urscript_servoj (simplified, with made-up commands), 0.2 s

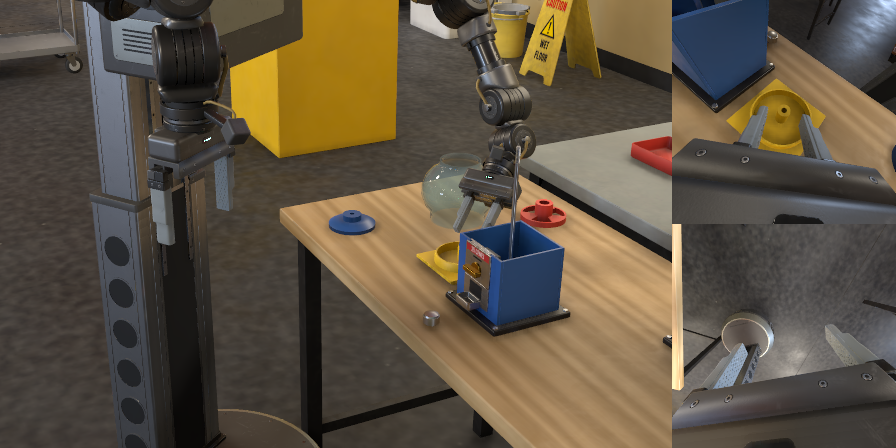R joints -30 118 17 121 -64 12 136, 384 -488 387, 0 0 -100, 0 -100 0, 110. L joints 60 47 -120 71 -9 43 -148, 437 293 73, -6 -79 -61, -100 7 0, 45. Torso joints 874. Camera 1130 -1421 909, -46 79 -41, 86 50 0
right: servoj([-0.5269, 2.0631, 0.2966, 2.1188, -1.1111, 0.2156, 2.3715])
right: rq_move(0)
left: servoj([1.0387, 0.8280, -2.1015, 1.2336, -0.1543, 0.7492, -2.5828])
left: rq_move(151)
set_torso([0.874])

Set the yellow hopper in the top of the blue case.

right: servoj([-0.5271, 2.0630, 0.2963, 2.1176, -1.1110, 0.2162, 2.3703])
left: servoj([1.0349, 0.8232, -2.1000, 1.2314, -0.1534, 0.7445, -2.5796])
